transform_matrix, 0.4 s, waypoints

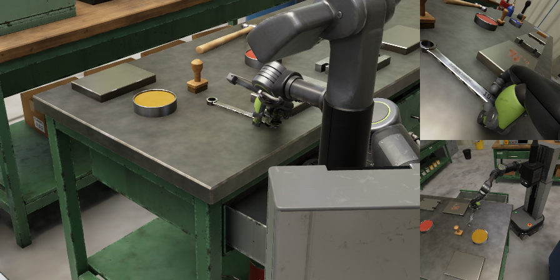R 702 42 820, 17 24 -96, 87 -50 3, 12, tips 19 29 97, 21 65 97, 7 49 68, -12 46 61, -25 44 56. Camera -653 189 1505, 88 -1 -48, -2 -100 -1
matrix: 0.468 0.866 0.175 0.702 0.833 -0.498 0.239 0.042 0.294 0.034 -0.955 0.820; gripper: 0.012; thumb: 0.019 0.029 0.097; index: 0.021 0.065 0.097; middle: 0.007 0.049 0.068; ring: -0.012 0.046 0.061; little: -0.025 0.044 0.056

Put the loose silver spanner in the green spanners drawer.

matrix: 0.467 0.867 0.174 0.680 0.834 -0.498 0.238 0.018 0.293 0.034 -0.955 0.821; gripper: 0.000; thumb: 0.019 0.031 0.096; index: 0.022 0.060 0.094; middle: 0.007 0.050 0.064; ring: -0.012 0.046 0.058; little: -0.025 0.044 0.053
